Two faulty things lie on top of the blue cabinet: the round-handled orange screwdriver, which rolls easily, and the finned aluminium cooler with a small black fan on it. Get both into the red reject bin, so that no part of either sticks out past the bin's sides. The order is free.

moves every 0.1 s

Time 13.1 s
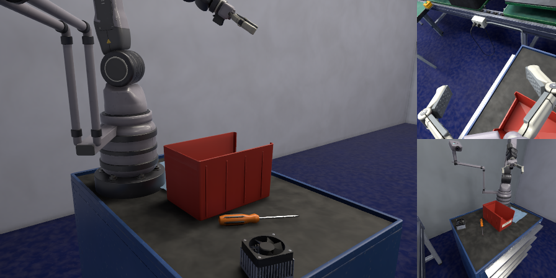C515 R530491480584554491484508402092

hold
R500504496501501501500
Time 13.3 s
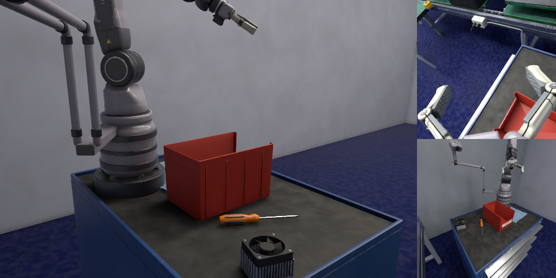C515 R530491480584554491484508402092

R499509489501504502500
R499517479502507505500
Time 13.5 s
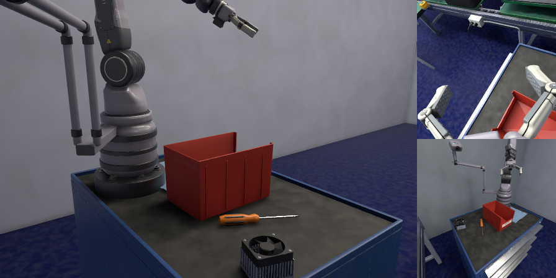C515 R529494477582556488480509402092

R498526470504509507500
R498531463505511509500
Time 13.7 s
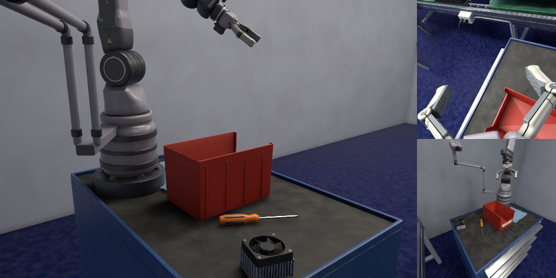C515 R529500470578561485473511404092

R497534459505512510500
R497535456506513510500
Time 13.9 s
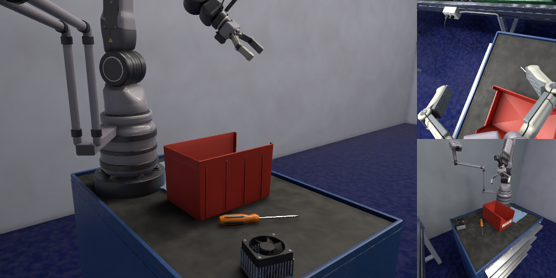C515 R528507461571568481463512408092

R497535456506513510496
R497535456506513510500
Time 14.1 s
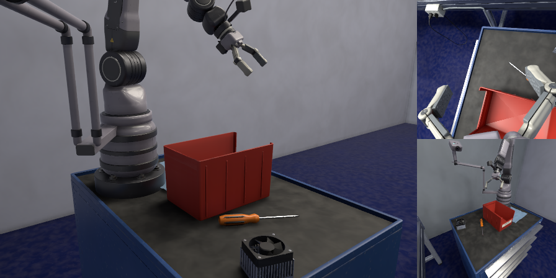C515 R528515451564574478454514413089

R496536456506513510500
R496536457505512509500
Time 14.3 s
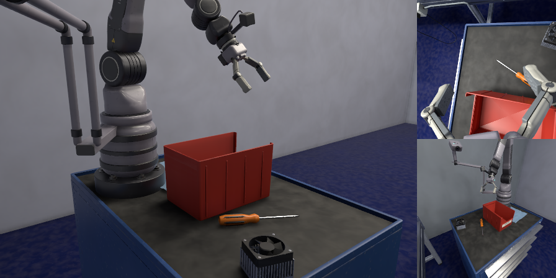C515 R527523442556579475445514418088

R497536457505512509500
R497537458505513509500
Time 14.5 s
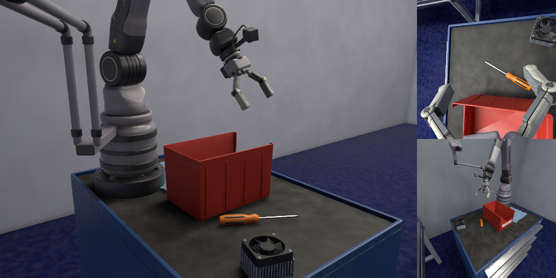C515 R526531433549583474437513424088

R497537459504513508500
R497538460504513507500
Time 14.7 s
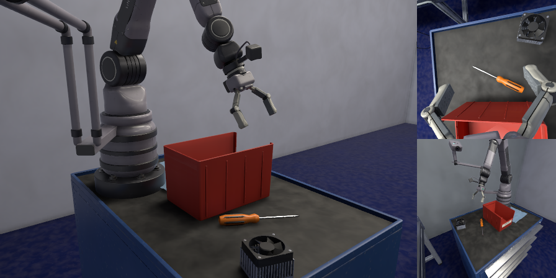C515 R526539424541587472429512431088

R497538460503513507500
R497539460503514507500
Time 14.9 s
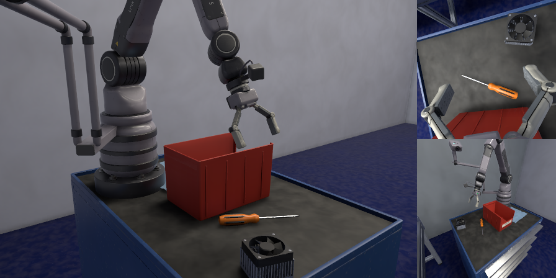C515 R525547416534589471422510438088

R498540461503514507500
R498541463502513506500
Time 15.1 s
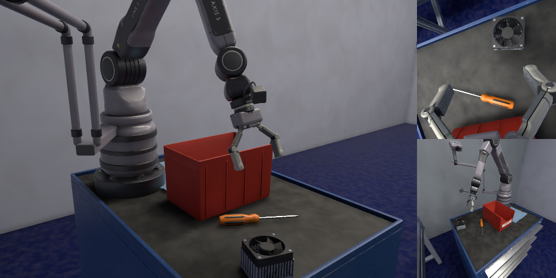C515 R524556408526592470416507447088

R499542465501513505500
R500541468500513505500
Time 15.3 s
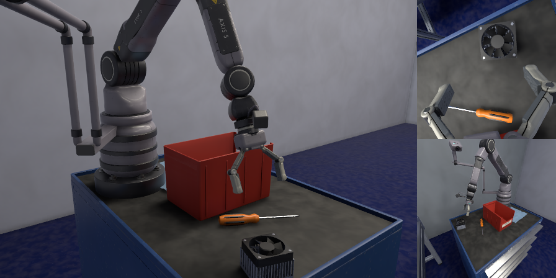C515 R524565400520593469411504455088

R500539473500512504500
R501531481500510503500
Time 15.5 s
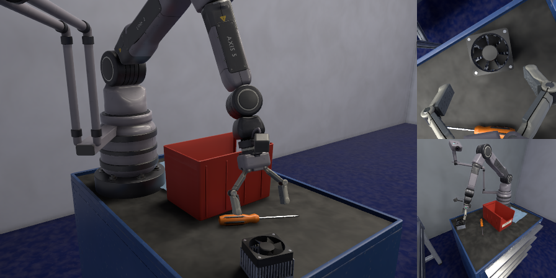C515 R524574395515593467407502463088

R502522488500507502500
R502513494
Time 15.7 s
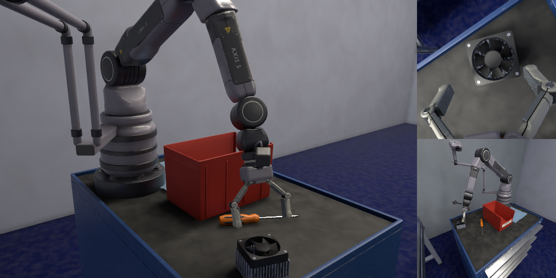C515 R524578393512594467406501467088

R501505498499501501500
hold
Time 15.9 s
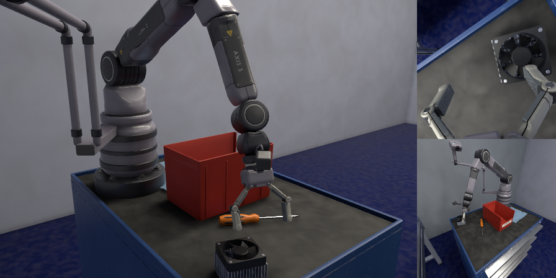C515 R524578393511593466405500468088

hold
R499500500
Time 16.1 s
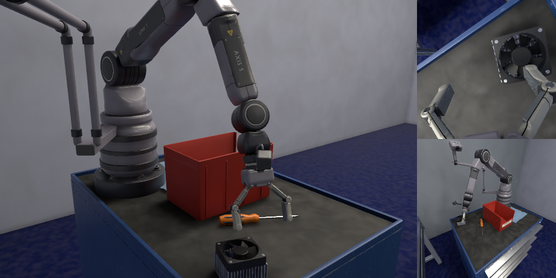C515 R524578393511593466405499468088

R495501498
R490502496
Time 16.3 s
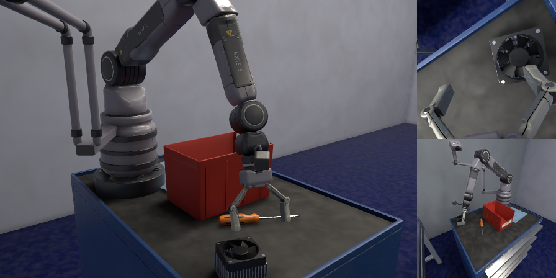C515 R523578392511593466405500467088

R481504493
R475506491
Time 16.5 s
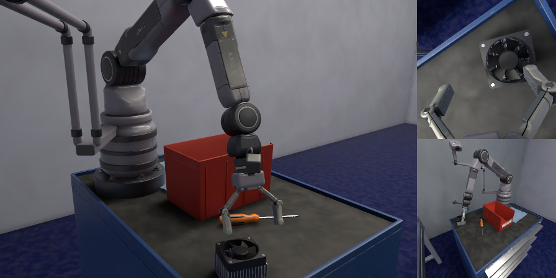C515 R519579390511593466405500467088

R478509490500501500500
R484513490
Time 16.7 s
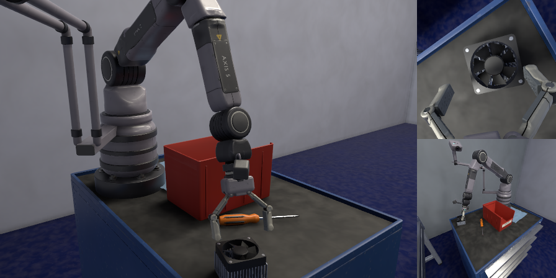C515 R514582388511593466405500468088

R492518490
R499521491500500500493
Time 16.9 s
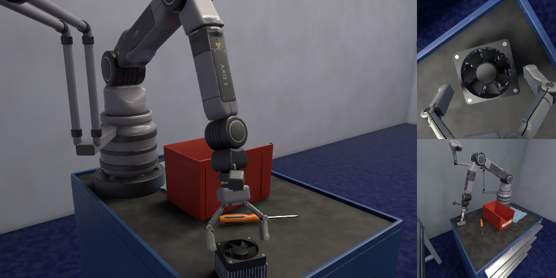C515 R513586386511593466405500468088

R502518493
R502512495
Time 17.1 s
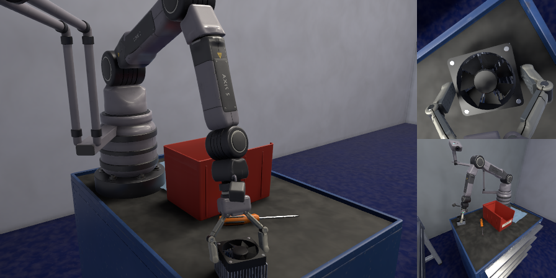C515 R513589385511593466405500468081

R501506497
hold
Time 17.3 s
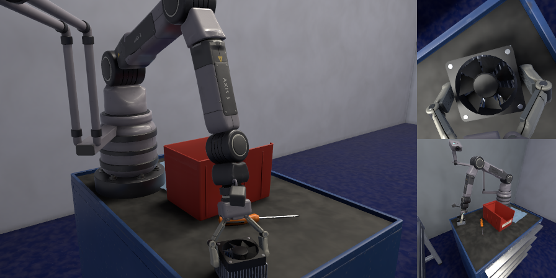C515 R513590385511593466405500468081

hold
R501500500500500500460
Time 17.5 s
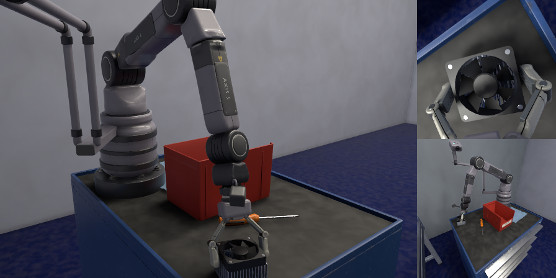C515 R513590384511593466405500468081

R501500500500500500460
R500500501500500500460
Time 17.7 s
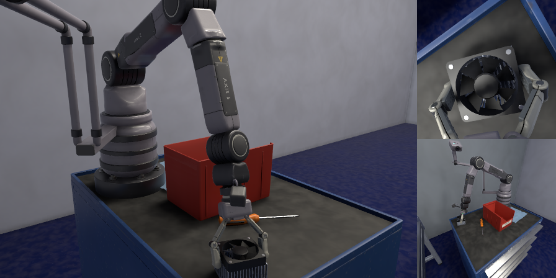C515 R514590384511593466405500468073

R500500500500500500460
R500500500500500500490
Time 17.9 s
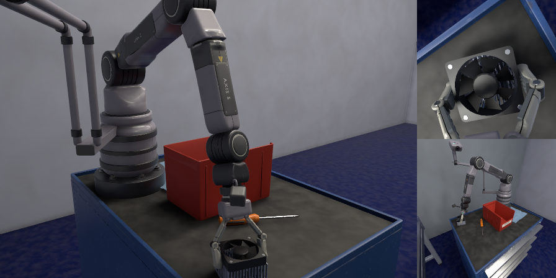C515 R514590385511593466405499468072

R500500500500500500490
R500500500500500500490
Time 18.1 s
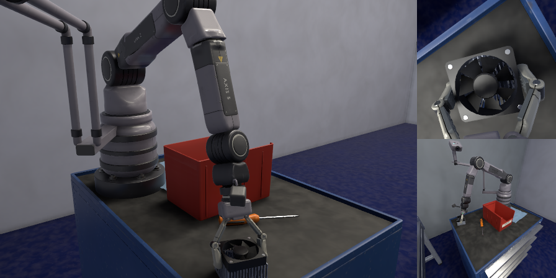C515 R514590385511593466405499468072

hold
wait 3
R500496500
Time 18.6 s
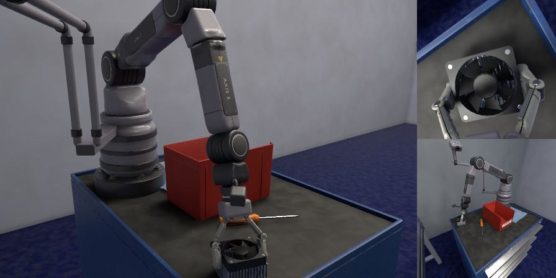C515 R514590385511593466405499468072

R500491500
R500482502499504499500
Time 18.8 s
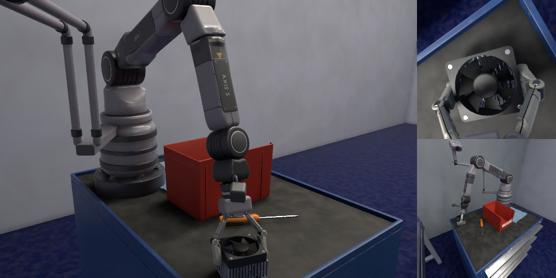C515 R513588385511593466405500469072

R499474506499508499500
R497464515499513499500
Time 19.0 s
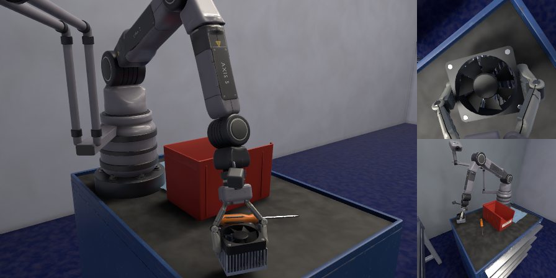C515 R513582386509593464403500476072

R495460525500516499500
R494460532500518500500
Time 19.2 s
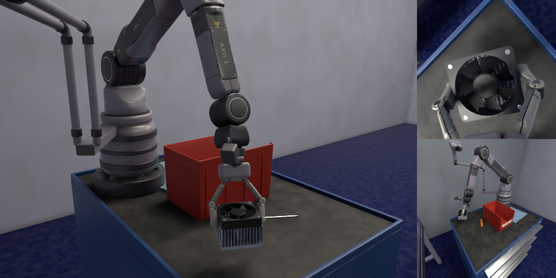C515 R512573392505593463401501488072

R493461537500518500500
R492463539500517500500
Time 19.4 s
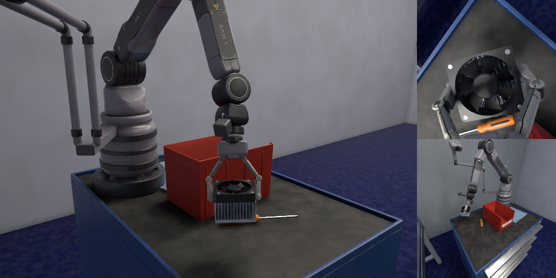C515 R511565400501593462400501501072

R491465540500516499500
R491467542500516499500
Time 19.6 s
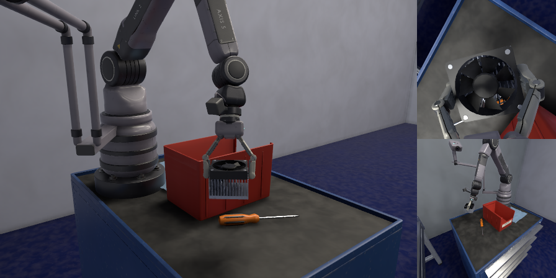C515 R509557409497593462401502513072

R491469544500516500500
R490474546500517500500
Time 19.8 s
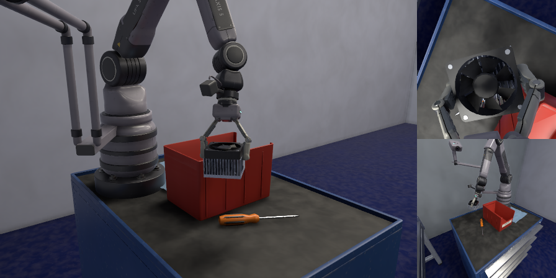C515 R507551418493593463403503525072

R488479548501517500500
R487485550501517501500
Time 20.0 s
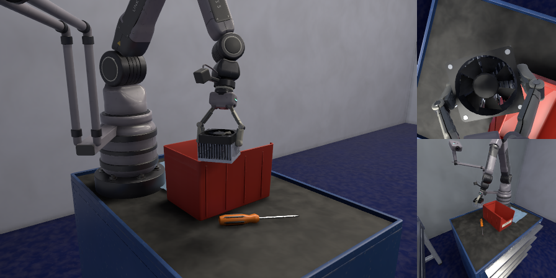C515 R504547429489593464407503537072

R486491551501517501500
R486497552501517501500
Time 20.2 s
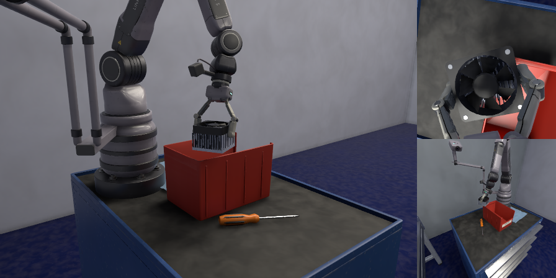C515 R501546440484593467412502548072

R486502551502516501500
R487506546502515501500
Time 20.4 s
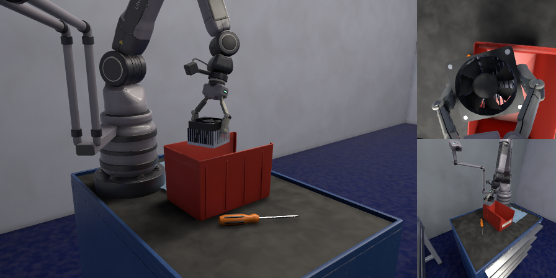C515 R499546450480593470418501558072

R489508539501514501500
R493507529501510501500
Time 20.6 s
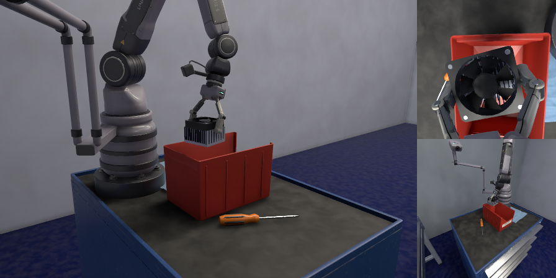C515 R497548458477593472424500565072

R495506519501507500500
R497504510
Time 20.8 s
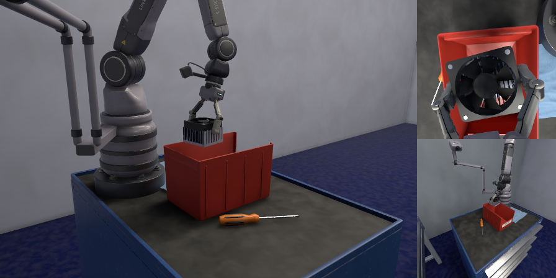C515 R496549461476593474427500568072

R499501503500501500500
hold
hold
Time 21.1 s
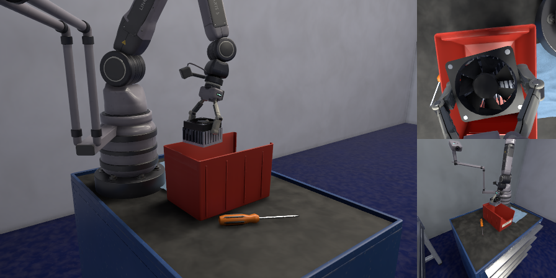C515 R496549461475593474427500568072

R500506500
R500514500
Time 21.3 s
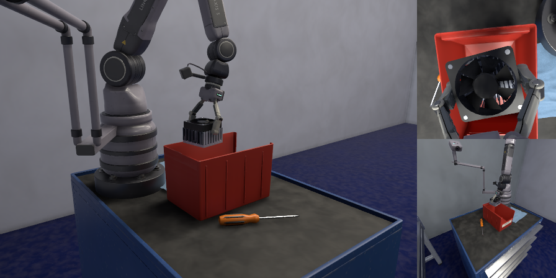C515 R496550461476593474427500568072

R500524500
R500531500
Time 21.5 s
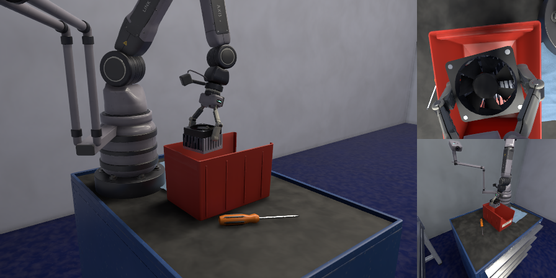C515 R496555461476593474427500568072

R500535499
R500537500
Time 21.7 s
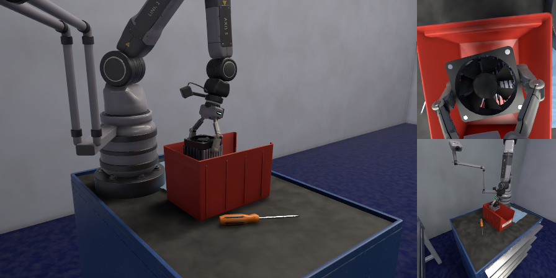C515 R496563461475593474427500568072

R500537501
R500535501
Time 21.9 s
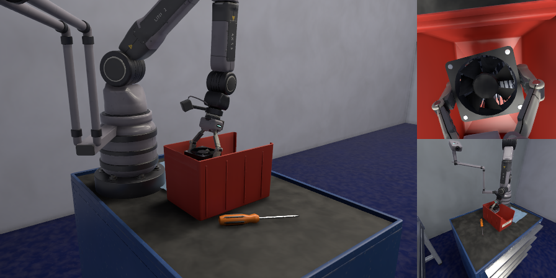C515 R496571461475593474427500568072

R500533500
R499531500
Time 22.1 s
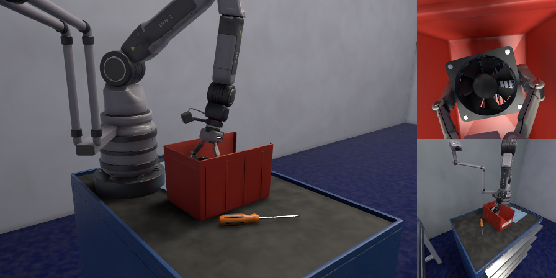C515 R496578461476594474427500568072

R499525500
R500519499499500500500
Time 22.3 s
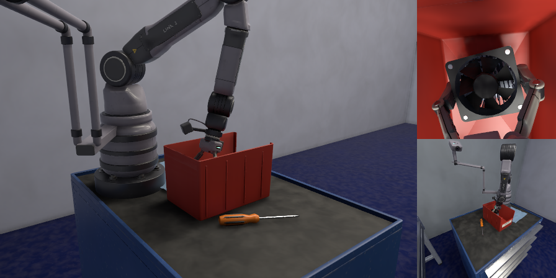C515 R496584462476594474427500568072

R500514500
R500511500500500500512
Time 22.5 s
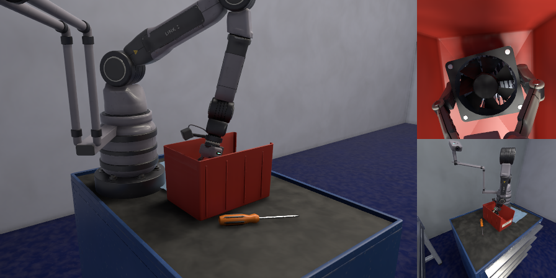C515 R496587461475593474427500568072

R500506500
hold
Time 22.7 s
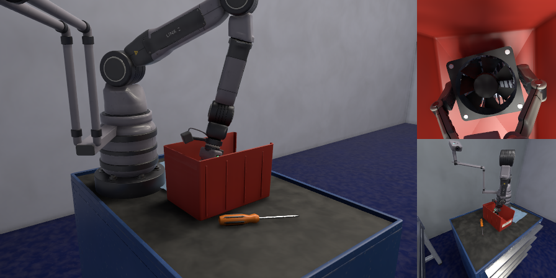C515 R496589461476593474427500568078

hold
hold
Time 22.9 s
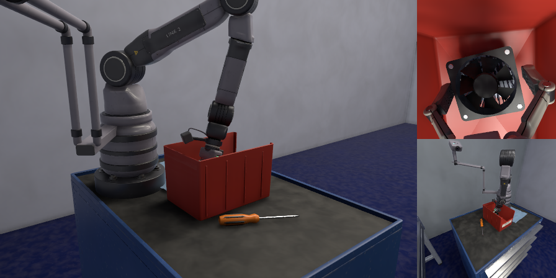C515 R496589461476593474427500568084

hold
R500492500
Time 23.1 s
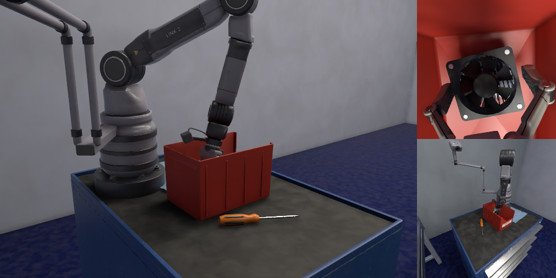C515 R496589461476593474427500568084

R500482500
R501472500500501499500
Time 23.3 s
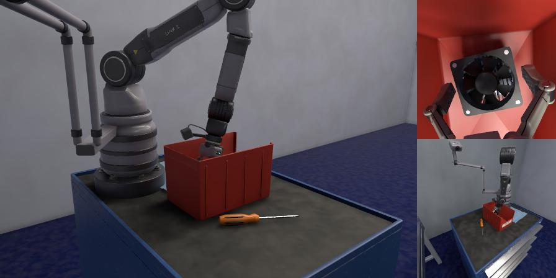C515 R496585461476593474427500568084

R502465500500502497500
R505457500500506492500
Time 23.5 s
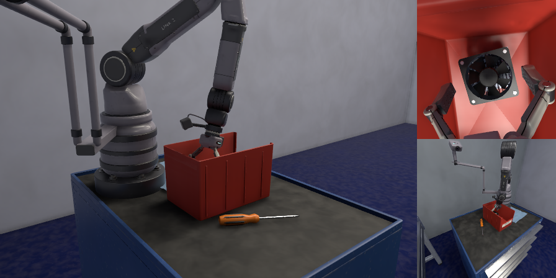C515 R496578461477594474428502569084

R509454499499509488485
R512457497499510485500
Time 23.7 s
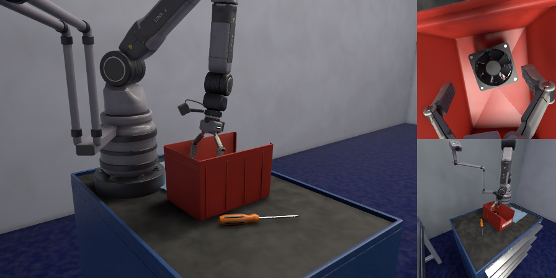C515 R498568461484595475433508574084

R513463493500510484471
R514470483501510484500
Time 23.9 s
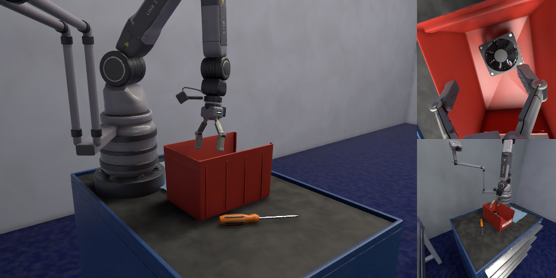C515 R500560460493597475440516578071

R515476474502510483476
R516481466503510483500
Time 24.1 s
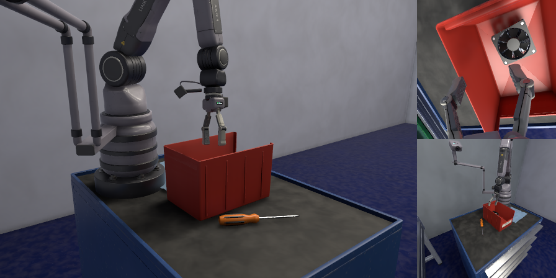C515 R504555455504597477448522583054

R516485461505510484500
R515492458506509485500
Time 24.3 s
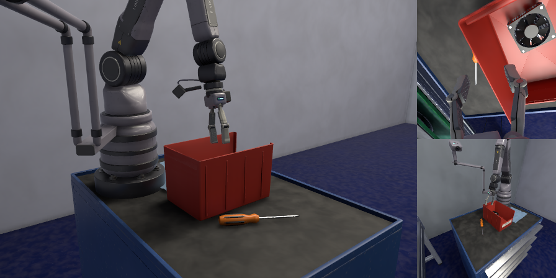C515 R507551447514597480457524587047

R514499459507509486500
R511509463508509489500
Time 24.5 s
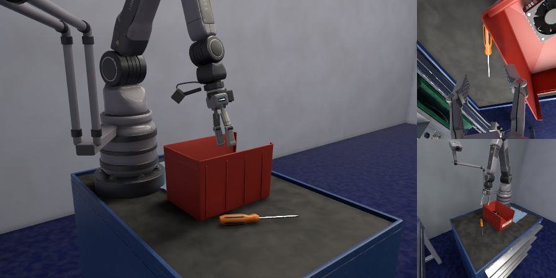C515 R510551438523596484466524591047

R507520469510509493500
R503535478513508496500
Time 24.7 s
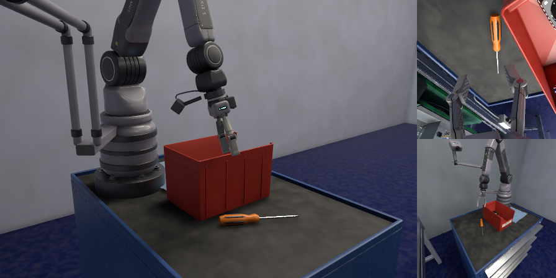C515 R511555431527596489473519595047

R499546486515507498500
R497547495514506500500
